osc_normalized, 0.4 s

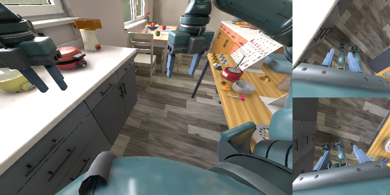R 359 -248 1121, -1 0 -100, -15 -99 0, 73. L 418 148 1120, 0 1 -100, -16 -99 -1, 41. Base. Head -20 44. Camera 107 -28 1297, 68 -25 -69, -34 -94 0

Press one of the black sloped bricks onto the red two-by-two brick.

[0.000, 0.000, 0.000, 0.000, 0.000, 0.000, -0.32, 0.000, 0.000, 0.000, 0.000, 0.000, 0.000, 0.25, 0.377, -0.176, -0.199, 0.000, 0.000]
